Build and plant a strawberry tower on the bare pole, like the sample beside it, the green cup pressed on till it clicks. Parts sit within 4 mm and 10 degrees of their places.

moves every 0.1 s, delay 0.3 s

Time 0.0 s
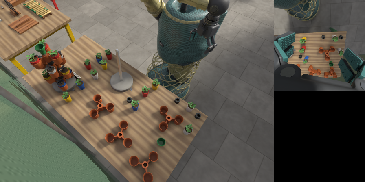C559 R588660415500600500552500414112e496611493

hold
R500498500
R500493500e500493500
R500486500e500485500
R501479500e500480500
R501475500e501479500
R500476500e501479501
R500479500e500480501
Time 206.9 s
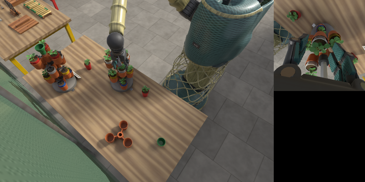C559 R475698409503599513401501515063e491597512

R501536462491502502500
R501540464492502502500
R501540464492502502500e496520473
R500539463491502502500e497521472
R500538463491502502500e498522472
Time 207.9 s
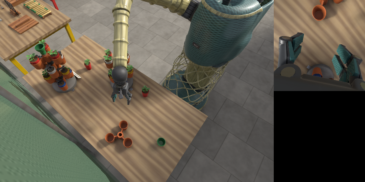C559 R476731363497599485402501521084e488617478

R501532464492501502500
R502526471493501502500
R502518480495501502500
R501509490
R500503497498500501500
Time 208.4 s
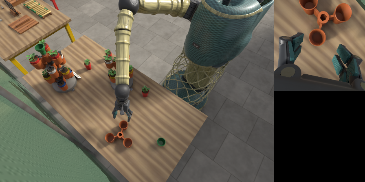C559 R477750342494596471403501524084e489632462

hold
hold
hold
hold
hold
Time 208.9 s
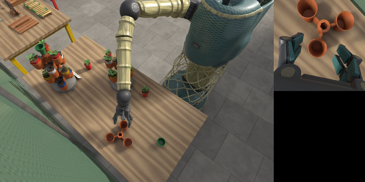C559 R477755337492594466403501524084e490636457

R500500501
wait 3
R500509499
R501519499e503508491
R501525499e503511489
R501523499e501512492
R500519501e500511494
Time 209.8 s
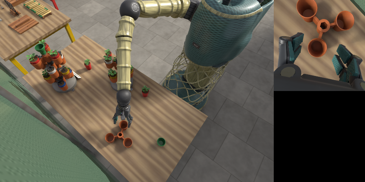C559 R477756337492594466403500524084e490637457

R500515501e500509496
R501508500e500506497
Re500502498
hold
hold
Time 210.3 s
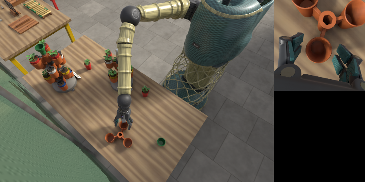C559 R477768337492594466403501524084e491643453

R500500500501500500460
R500500500501500500460
R500500500500500500460
R500499500500500500460
R500500500500500501490
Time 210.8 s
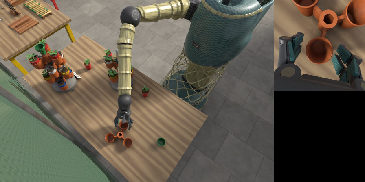C559 R478769337492594467403500524081e491643453

R500500500500500501490
R500500500500500500490
hold
hold
hold
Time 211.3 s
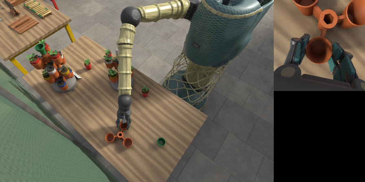C559 R478769337492594467403500524058e491643452

hold
R500488500
R500477502
R497468509499498500500
R494466517500497500500
R489464523500496500500
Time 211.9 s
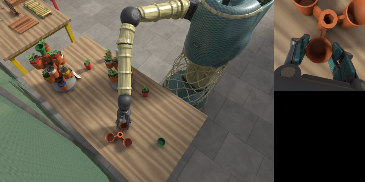C559 R477767337492594467403500524058e491642453

R488465527500495500500
R487464529500494500500
R486464532500494499500
R486464533500494499500e489484543
R486463534500494500500
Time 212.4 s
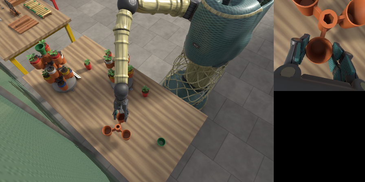C559 R473749346493594467402500518058e486631468

R487463534500494500500
R487463535500494500500
R486463535500494500500
R488464535500494499500
R490464536500493499500
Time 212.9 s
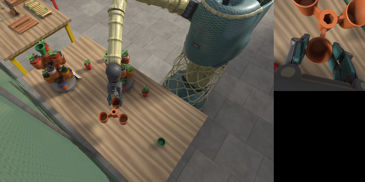C559 R466729364497594466400500507058e480622491

R492464537500493500500
R493463537500494500500
R494462536500495500500e503491541
R493462535500495500500e505492540
R493462535500495500500e505495539
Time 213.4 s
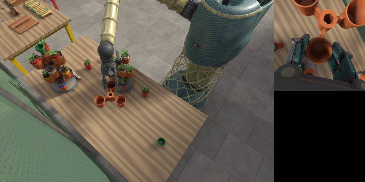C559 R460709384502594466400500494058e478618517

R492463536500495500500e505498538
R491465537500495499500e505499537
R490468540500494499500
R489471542500493500500
R488475544501493500500
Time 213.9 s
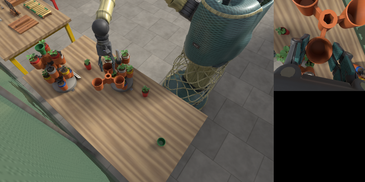C559 R456689403505594466401499485058e480614539

R487478545501493500500
R487481544500493500500
R487484542500493500500
R489488534501494500500
R493493524501496499500
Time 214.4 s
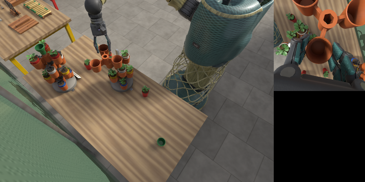C559 R449674426509594467404500472058e483617560

R497496512
R499498504500499500500
hold
hold
hold
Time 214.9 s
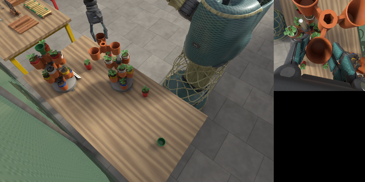C559 R444668442513594468407500464058e485622571

hold
R501499499
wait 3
R512499503
R523500507
R529500511500500501500
R530501512
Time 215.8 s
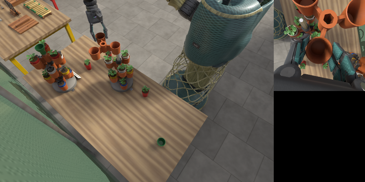C559 R445668443513594469407500463058e485622571

R527502509
R522505507501499500500
R514507504
R508508502
R503509501
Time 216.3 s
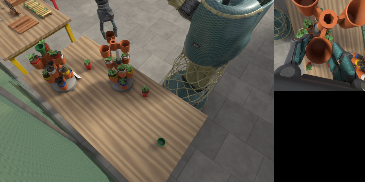C559 R459669448511594469407499463058e488624580

R501510500
R500511499
R500512499
R501515500
R501519500
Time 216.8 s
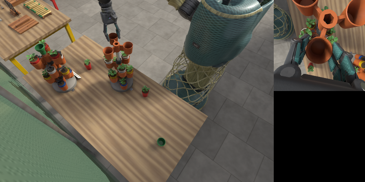C559 R462674449512595470407499463058e489626582

R501520500
R501521499
R501522499
R501522500
R501520499
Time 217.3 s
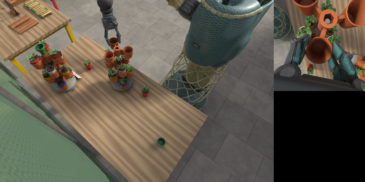C559 R462685449511595470407499463058e488629583

R501515499
R501507499
R501502499500500500518
hold
hold
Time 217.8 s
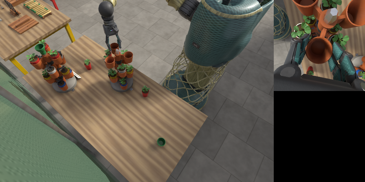C559 R462696449512595470407499463058e486632583

R501500500
hold
hold
hold
R501488500
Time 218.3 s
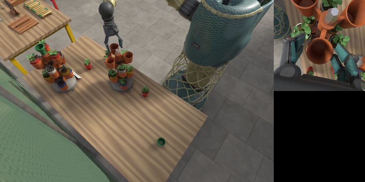C559 R462696449512595470407499463076e486633583

R500478502
R495477512502502500500
R490484525505504501500
R485499535507505502500
R483512540508505503497
R483523539508506503500
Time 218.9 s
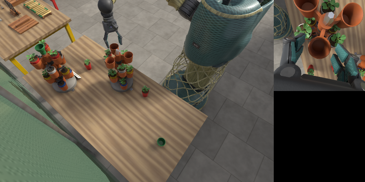C559 R461689451511595471407500464076e488631585

R484530536509506503500
R485536529509506502500
R485540524509506502500
R485544520509506502500
R486545518509506502500
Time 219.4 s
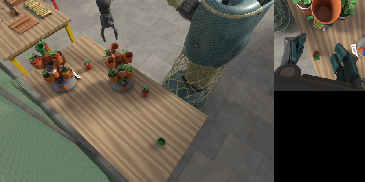C559 R452696472504598483404500474073e491638595

R488544517508506502500
R488543519508506502500
R488542521508506501500
R489541522508505501500
R491539522508505501500
